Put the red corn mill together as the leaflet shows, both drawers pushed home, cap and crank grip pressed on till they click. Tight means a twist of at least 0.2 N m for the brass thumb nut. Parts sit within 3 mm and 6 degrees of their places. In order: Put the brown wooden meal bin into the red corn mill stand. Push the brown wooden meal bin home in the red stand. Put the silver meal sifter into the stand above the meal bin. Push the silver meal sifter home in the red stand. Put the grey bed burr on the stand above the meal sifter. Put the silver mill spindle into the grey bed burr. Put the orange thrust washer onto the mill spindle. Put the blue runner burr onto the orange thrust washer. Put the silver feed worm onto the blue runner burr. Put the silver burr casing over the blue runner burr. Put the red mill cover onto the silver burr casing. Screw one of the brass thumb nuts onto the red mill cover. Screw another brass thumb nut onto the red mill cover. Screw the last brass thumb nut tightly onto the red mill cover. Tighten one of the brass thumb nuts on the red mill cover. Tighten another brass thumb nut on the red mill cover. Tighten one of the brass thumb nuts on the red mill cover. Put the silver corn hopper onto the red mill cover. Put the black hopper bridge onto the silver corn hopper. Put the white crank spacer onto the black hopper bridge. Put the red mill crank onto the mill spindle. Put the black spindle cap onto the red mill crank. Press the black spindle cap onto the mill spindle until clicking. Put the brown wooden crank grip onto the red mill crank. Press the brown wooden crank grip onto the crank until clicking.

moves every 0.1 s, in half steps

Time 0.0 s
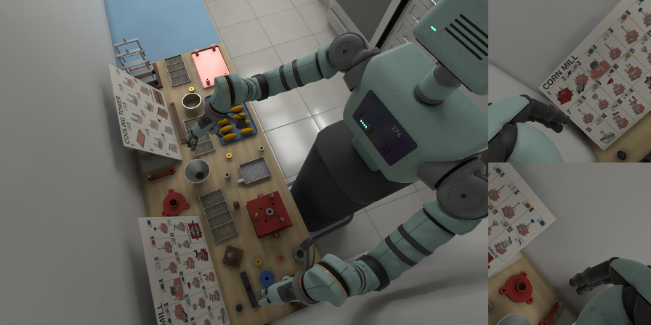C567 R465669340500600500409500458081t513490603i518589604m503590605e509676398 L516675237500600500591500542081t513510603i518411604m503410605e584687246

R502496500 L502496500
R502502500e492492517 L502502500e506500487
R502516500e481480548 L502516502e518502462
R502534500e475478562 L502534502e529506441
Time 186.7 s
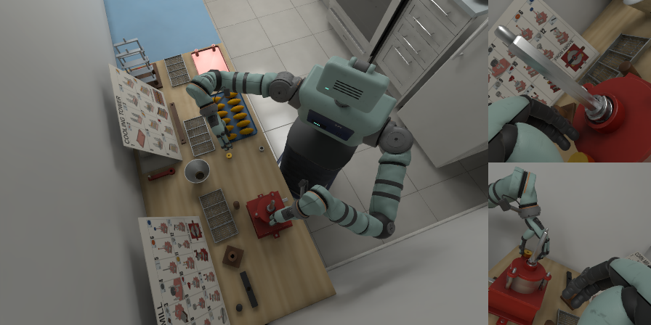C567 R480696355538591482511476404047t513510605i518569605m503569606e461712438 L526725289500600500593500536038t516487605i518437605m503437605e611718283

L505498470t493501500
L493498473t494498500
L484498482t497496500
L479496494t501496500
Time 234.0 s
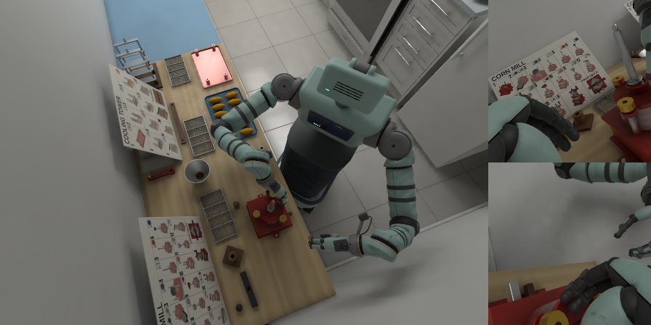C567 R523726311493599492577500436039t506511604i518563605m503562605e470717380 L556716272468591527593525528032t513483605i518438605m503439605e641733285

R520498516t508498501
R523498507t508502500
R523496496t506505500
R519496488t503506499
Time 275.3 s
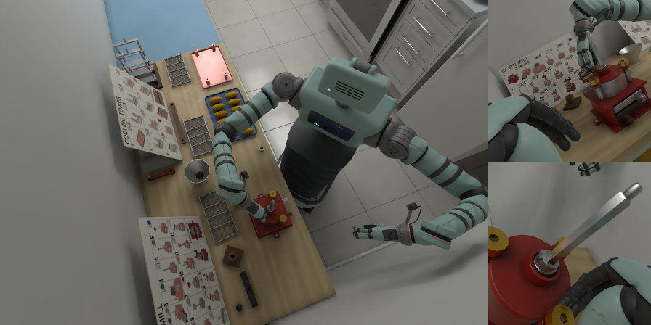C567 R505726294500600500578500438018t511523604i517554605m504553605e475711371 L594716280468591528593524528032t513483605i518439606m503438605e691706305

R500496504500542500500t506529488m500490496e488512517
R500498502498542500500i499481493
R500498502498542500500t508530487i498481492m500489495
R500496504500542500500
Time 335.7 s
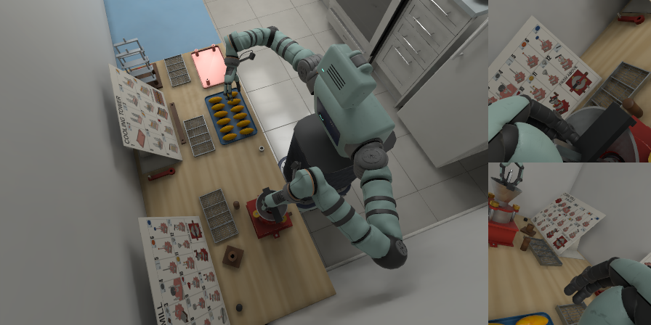C567 R483716422519591463452476415059t512503605i518574605m503574605e526716508 L518708299502600500594498534020t513477604i518446605m503445605e595682260

R504498498t500502500i500498500m500497500 Lt500490497i500506498
R511506487502494500500t500508500i500496500m500495500 Lt500497499i500502499m500501499
R519514472506488501500t500509500i500496500m500495500 Lt500501500i500499500m500499500
R529524455508482501500t500504500i500496500m500495500 Lt500501500i500499500m500498500
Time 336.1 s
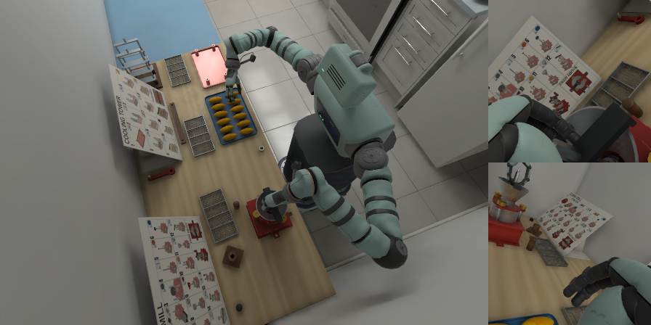C567 R485718419521592466456478413049t512509605i518571605m504570605e524716507 L518708299502600500594498534022t513479604i518445605m503444605e595682260

R536532444510478503500t500504500i500496500m500495500 L502494498t500501500i500498500m500498500
R542536434512474503500i500495500 L505480494t500502500i500497500m500497500
R546540429512472501500t501505500i500497500m500499500e445518452 L507466489t500505500i500495500m500495500
R546542429512472501500t500501500m500499500e442528439 L506460485t500504500
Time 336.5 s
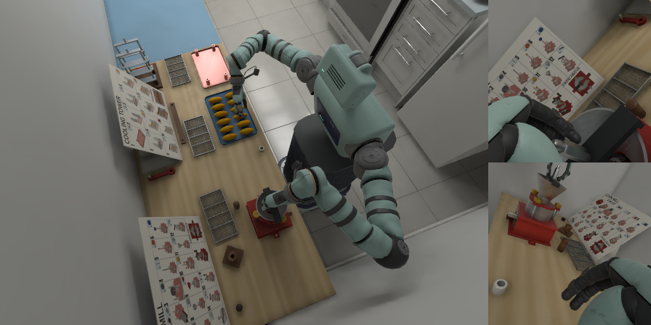C567 R494727405525594479474485405041t512513605i518566605m504566605e515716499 L518705298502600500594498534027t513481605i518441605m503441605e596681260

R546542429512472503500i500499500e441530429 L504458478502500502500m501497500
R546540427512470503500t500499500 L504456466503502506500
R546540429512472501500 L501456452507504511500
R541534436510476501500 L499446437509504513500
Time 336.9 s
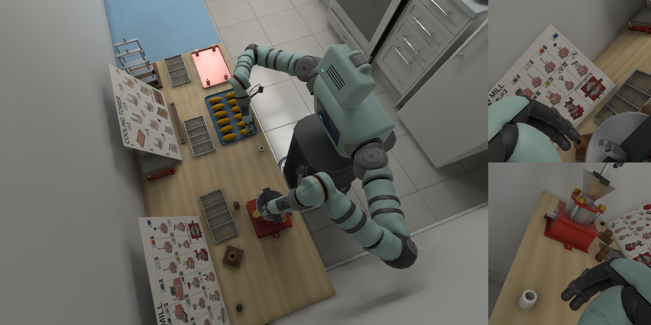C567 R503737390527596494496495400040t513513605i518566606m504565605e503722483 L518695290497600503595501533033t513483604i518439605m503438606e601679260

R536528448508478503500 L498438427509504513500
R528522461506484503500 L494436423510504515500
R519514474504490500500 L487438420512504517500
R509506487 L471446420512504517500
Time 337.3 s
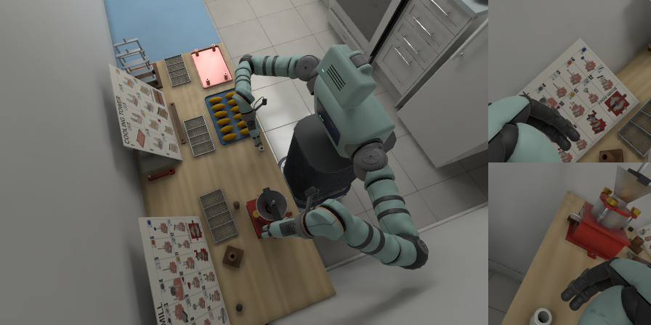C567 R509742381526597502509500400040t513513605i518566606m504565605e498725471 L516682273487598512595509530033t513483604i518439605m504438606e606679260

L454460424512506517500
L437476433510506517500
L424486441510504517500
L425494449508502515500
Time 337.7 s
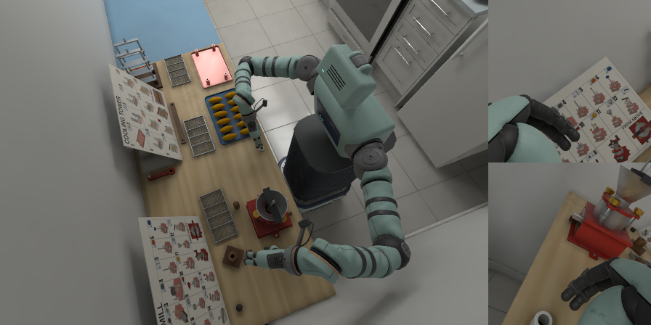C567 R510743380526597502509500400040t513513605i518566606m504565605e497725471 L503676257475594523595518527033t513483604i518439605m504438606e595683260

L434498458507502513500
L451498472505502511500
L466498484503502508500
L482498496502500504500
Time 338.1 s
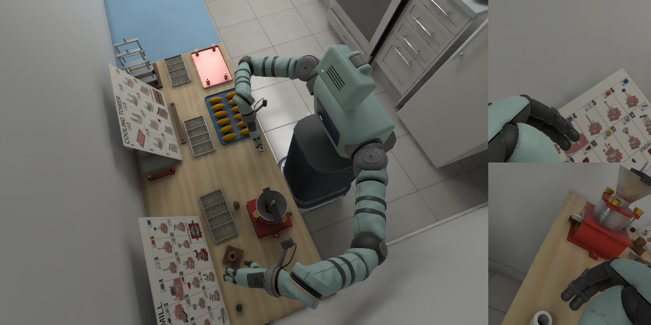C567 R510743380526597502509500400040t513513605i518566606m504565605e497725471 L491676249469591528594524526033t513483604i518439605m504438606e583685262

hold
hold
hold
L502496502
hold
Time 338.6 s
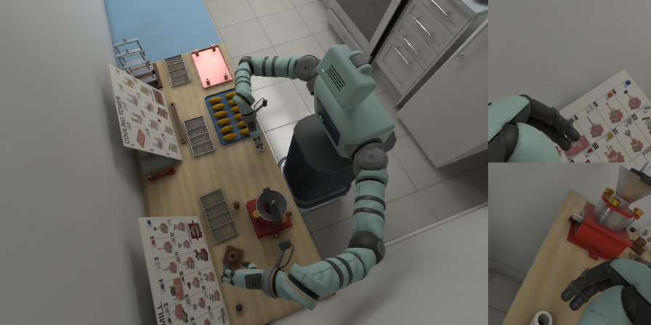C567 R510743380526597502509500400040t513513605i518566606m504565605e497725471 L490676249468591528593524526033t513483604i518439605m504438606e582685262

R500498504
hold
hold
hold
R503512492
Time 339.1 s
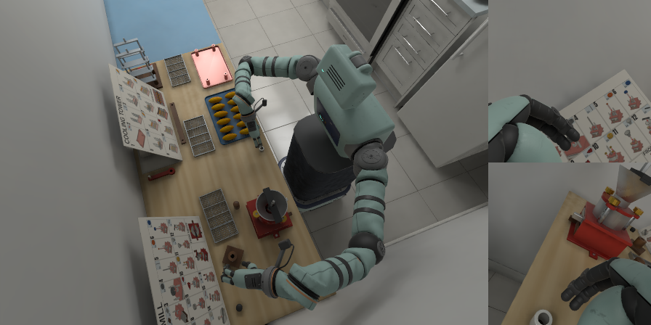C567 R509743380526597502509500400040t513513605i518566606m504565605e497725471 L490676249468591528593524526033t513483604i518439605m504438606e582685262

R506526485500498502500
R508530483
R508530485
R509530491e509532487
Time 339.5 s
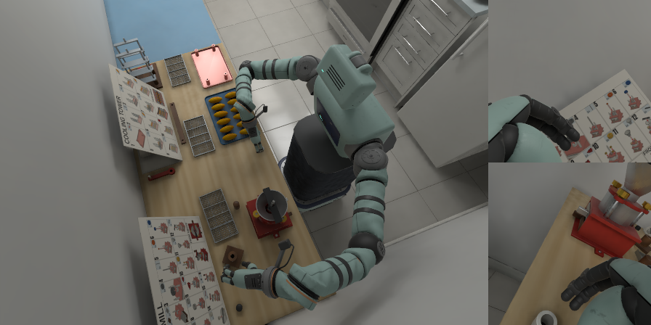C567 R510750376525597503510500401040t513513605i518566606m504565605e498730468 L490676249468591528593524527033t513483604i518439605m504438606e582685262

R510530497
R510528501
R508522503
R506512503
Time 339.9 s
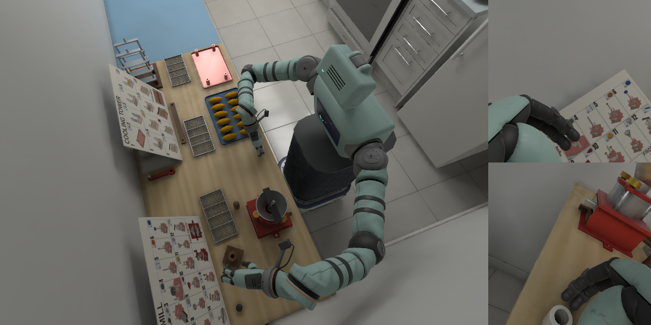C567 R512756376525597503510500400040t513513605i518566606m504565605e501736468 L490676249468591528593524526033t513483604i518439605m504438606e582685262

hold
hold
hold
Rt500505500i500495500m500495500
hold
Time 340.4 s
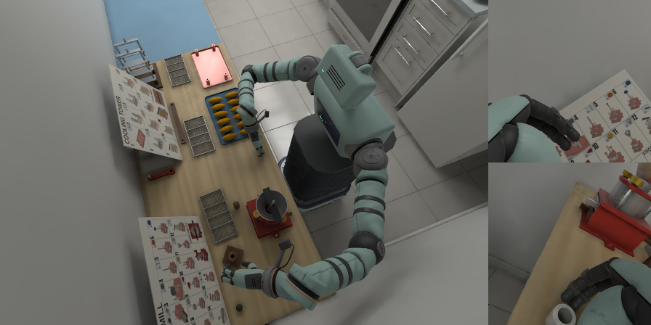C567 R512757376525597503510500400036t513515605i518563606m504563605e501736468 L490676249468591528593524526033t513483604i518439605m504438606e582685262

Rt500505500i500495500m500495500
Rt500505500i500494500m500495500
Rt500505500i500494500m500495500
Rt500505500i500494500m500495500
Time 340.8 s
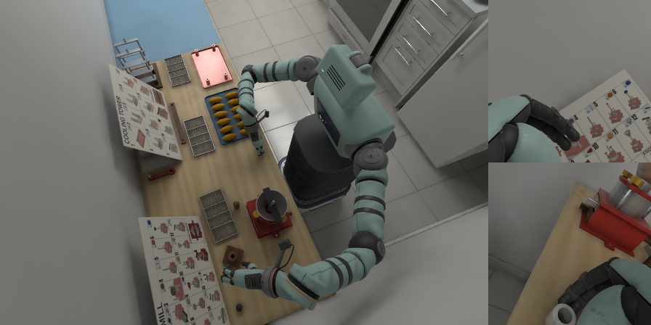C567 R512757376525597503510500400024t513521605i518556606m504557605e501736468 L490676249468591528593524526033t513483604i518439605m504438606e582685262

Rt500505500i500494500m500495500
Rt500505500i500494500m500495500
Rt500500499i500497500m500495500
Rt500504499i500497499m500499499
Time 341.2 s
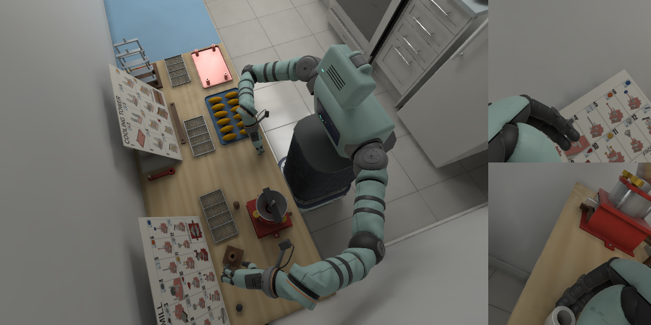C567 R512757376525597503510500400019t513521605i518552606m504553606e501736468 L490676249468591528593524526033t513483604i518439605m504438606e582685262

Rt501509498i500495498m500499499
Rt501511498m500499499
Ri500495498m500497499
hold
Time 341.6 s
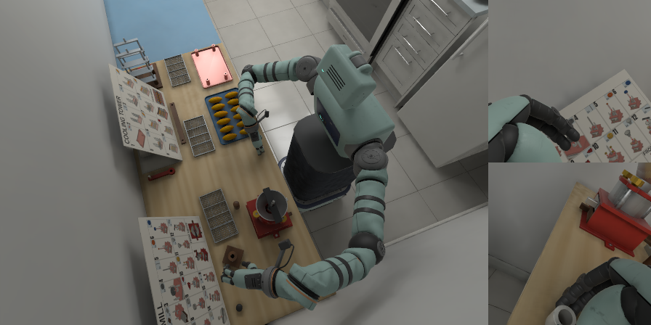C567 R512757376525597503510500400017t513524605i518552605m503554605e501736468 L490676249468591528593524526033t513483604i518439605m504438606e582685262

R502490500
R502476500i499494499
R501464494500502500500
R502462484500506500500
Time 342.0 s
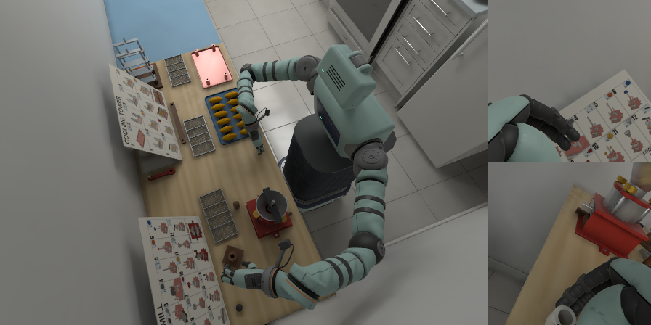C567 R512752375525597502509500400017t513524605i518552606m503553605e499733467 L490676249468591528593524526033t513483604i518439605m504438606e582685262

R503458472500510500500
R505448458500514500500
R504438444498518500500e472468441
R503432438498520500500e473460431
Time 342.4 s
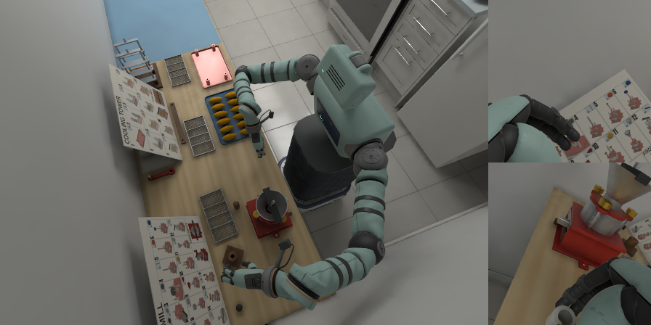C567 R513740364526597499497500400017t513523605i518552606m503553605e493726457 L490676249468591528593524527033t513483604i518439605m504438606e582685262

R505428434500522500500e476450429
R505426434500522500500e480442427
R505426434498522500500e484440428
R505426434498522500500e490440428
